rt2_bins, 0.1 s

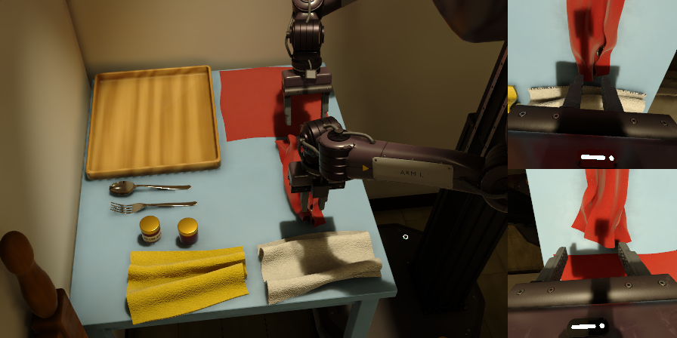R 301 -170 81, 0 29 -96, 100 0 0, 76. L 330 79 64, 0 0 -100, -100 0 0, 26. Base. Camera 548 810 1039, -8 -65 -75, -99 12 0

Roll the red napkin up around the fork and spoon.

0 124 136 129 115 128 128 89 122 125 133 128 128 128 162 128 128 128
